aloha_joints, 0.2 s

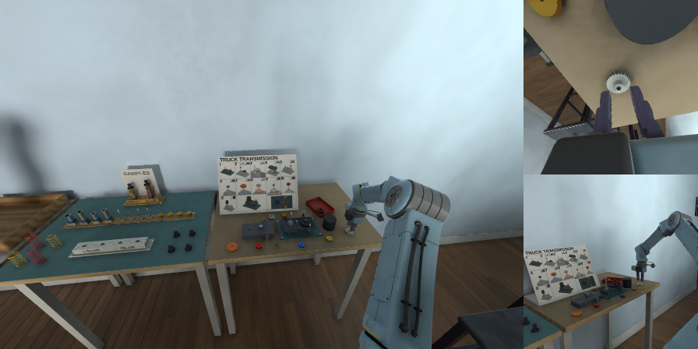R joints 41 53 21 78 -38 62 -113, 596 -304 843, 0 0 -100, 99 -15 0, 26. Torso joints 476. Camera 30 174 1488, 86 -10 -51, -11 -99 0
[0.717, 0.926, 0.364, 1.361, -0.659, 1.078, -1.972, 0.36, 0.476]

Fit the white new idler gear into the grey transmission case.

[0.714, 0.944, 0.360, 1.361, -0.659, 1.057, -1.961, 0.36, 0.476]
